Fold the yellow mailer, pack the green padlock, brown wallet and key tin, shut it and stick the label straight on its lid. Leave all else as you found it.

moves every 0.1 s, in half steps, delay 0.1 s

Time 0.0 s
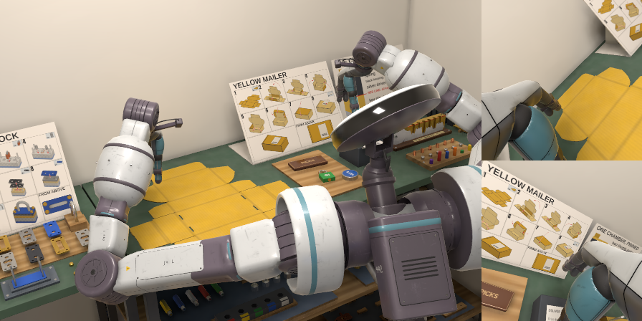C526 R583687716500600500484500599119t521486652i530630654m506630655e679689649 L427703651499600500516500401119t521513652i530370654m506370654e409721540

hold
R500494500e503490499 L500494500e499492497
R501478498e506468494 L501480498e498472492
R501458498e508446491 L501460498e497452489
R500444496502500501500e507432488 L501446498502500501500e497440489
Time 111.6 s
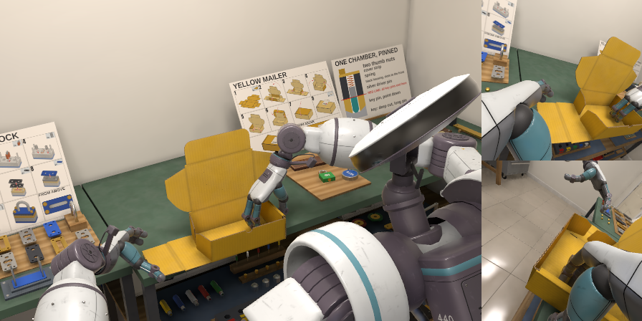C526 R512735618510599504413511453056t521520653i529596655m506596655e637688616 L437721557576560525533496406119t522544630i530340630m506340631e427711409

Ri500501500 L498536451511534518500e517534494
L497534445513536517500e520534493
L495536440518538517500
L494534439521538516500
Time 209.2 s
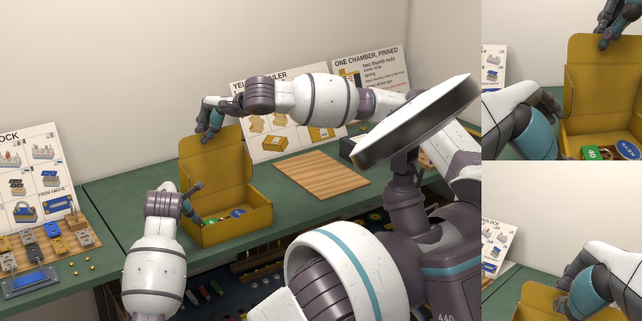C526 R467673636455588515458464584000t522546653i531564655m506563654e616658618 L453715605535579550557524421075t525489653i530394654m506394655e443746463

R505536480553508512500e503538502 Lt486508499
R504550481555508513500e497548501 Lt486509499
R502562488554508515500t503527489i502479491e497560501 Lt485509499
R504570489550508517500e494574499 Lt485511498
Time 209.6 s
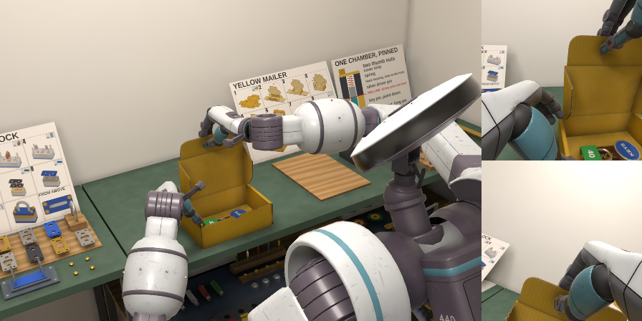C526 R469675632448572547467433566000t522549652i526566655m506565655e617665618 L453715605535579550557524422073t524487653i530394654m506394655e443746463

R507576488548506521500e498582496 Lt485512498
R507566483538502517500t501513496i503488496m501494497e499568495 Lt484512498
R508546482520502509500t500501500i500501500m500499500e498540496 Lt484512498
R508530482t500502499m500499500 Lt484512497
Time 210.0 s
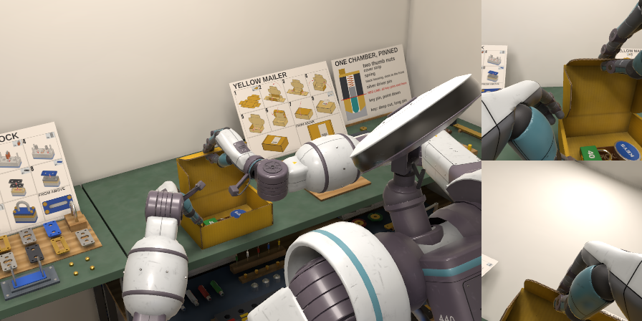C526 R471683628442545568479411541000t521547653i525565655m506567655e617678618 L453715605535579550558524422074t523488654i530394654m506394655e443746463

R509526480t500502499i499502500m500499500 Lt484512497
R510528478t500501499m500499499
R512532475i499500500m500499499e501512498 Lt484513497
R513536473t501498499i499504499m500501498e503512499
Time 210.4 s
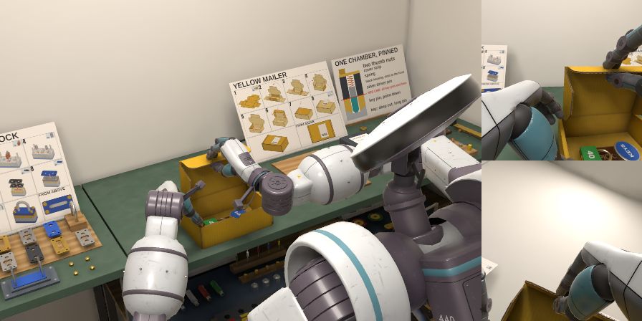C526 R474686623442541570481409538004t521545653i525569655m505571657e618682618 L453715605535579550558524422074t522489653i530394654m506394655e443746464

R515538469t501492499i501514500m500506497e505518499
R515542469t501486500i502514499m501509497e504522498
R514542467t500484500i505514498m501512497e504524498
R516546463t499487501i504508499m501510497e502528497
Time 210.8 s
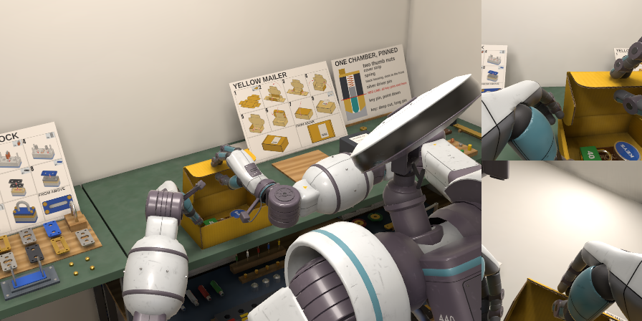C526 R478691615442541570481409538023t522538652i525581655m505582655e618685617 L453715605535579550558524422075t522489653i530394654m506394655e443746464

R517552462m501507497e500530496
R516556463t500498501i502502501e499530495 L501524503509498512500t484511498
R515558465496500495500t500501500m500500499e500534493 L504516498519496527500
R513560469i502499500m500497500e501534494 L508514493527498538500t485510497
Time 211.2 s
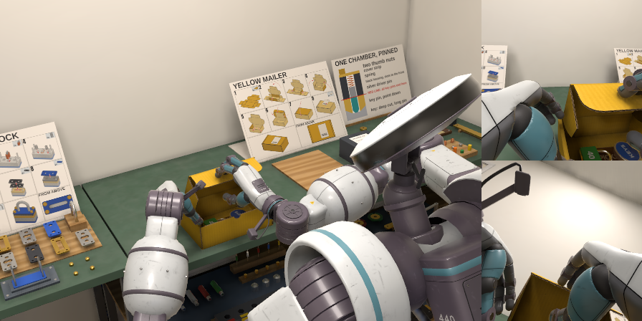C526 R482699607441542570481410538046t521526653i529590654m507594652e618690616 L453715605534579551558526423076t521490653i530394654m506394655e443747463

R510556474493500496500i501498500m500495501e497530494 L510514494527500541500
R506546485i500498500m500494501e494518494 L508516498522502534500t484510497
R499530497m499494501e498512496 L501520503514502520500t484509498
Ri499499500m499495501 Lt485508498
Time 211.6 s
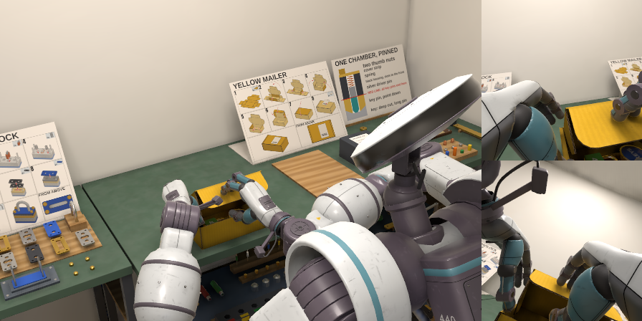C526 R486708600442544568480411540043t521527653i531589655m506592653e618696615 L456712604516576563550549429075t521489652i530394654m506394655e446751457

Rm499496502 Lt485508498
Lt486507498
hold
Lt486506498
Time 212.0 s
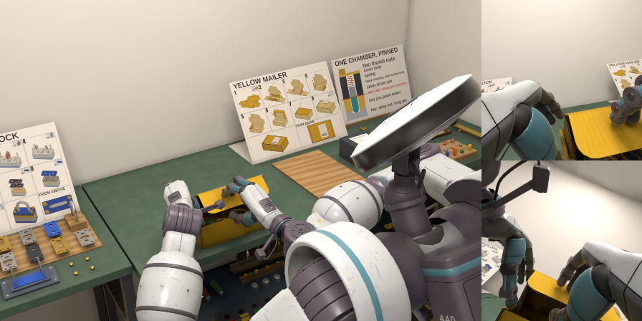C526 R486709600442544568480411540040t521527653i530588655m505587654e618696615 L456712604515575565549551429074t521489652i530394654m506394655e447752456

Rm500500501 L491524508503500506500
Rm500501501 L496522507508508518500t486505498
L504518505514518531500
Rm501501501 L513518505518530538500t492507499
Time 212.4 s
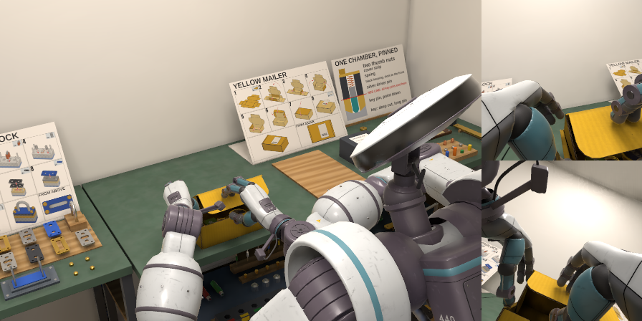C526 R486709600442544568480411540040t521527653i530588655m505587654e618696615 L456712604513574566546554429072t516486651i530394654m506394655e446751455

L516516509516538537500t494507499
Rm501501501 L515518511511544529500t496508500
L512518511508544523500t498509500
L505516512499532513500t501510501
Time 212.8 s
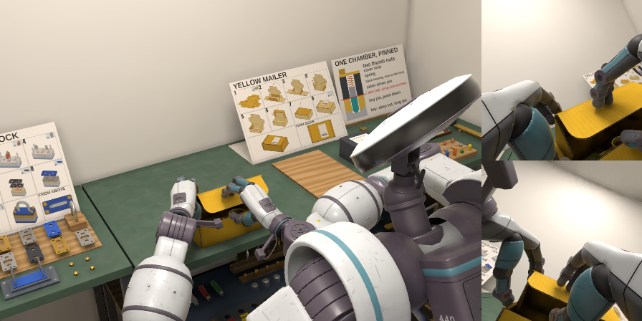C526 R485709600442544568480411540040t521527653i530588655m506588655e618696615 L460712604512571569515567428069t514483650i530394654m506394655e436740446

R497506505 L502518513492518507500t502510501
R500494500499498497500m499500499 L500518512490508501500t502511501e479464509
R505480496501494498500 L499518509496504500500t504511501
R504472493500490500500 Lt505512501
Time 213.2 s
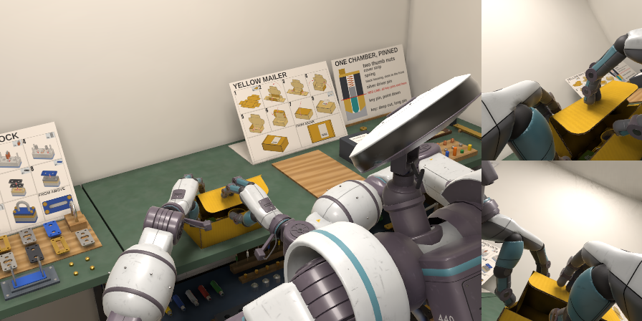C526 R485709600442544568479411540041t521527653i530588655m506589655e618696615 L460712605517575564499565424069t516483651i530394654m506394655e426725445

R501474494500490500500 Lt505512501
R490476485500486500500e509476505 Lt506512501
R479480472500482500500e495474504 Lt506512501
R471488463498480499500 Lt507513501
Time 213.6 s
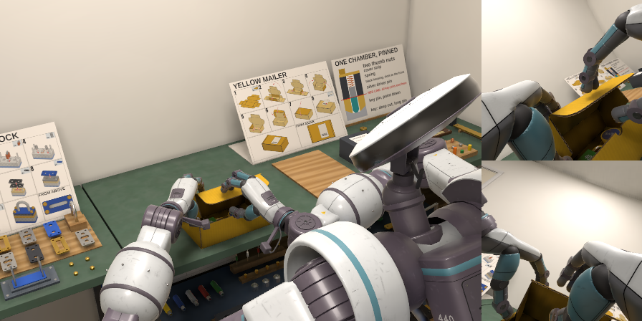C526 R485703597437544564476411538041t521527653i530588655m505589654e621692616 L460712605518575563498564424070t518484651i530393654m506394655e426724445

R470498464498480499500 Lt507513501i499502501
R481502477 Lt508513501
R492502493500494500500
Lt508514500i500503500
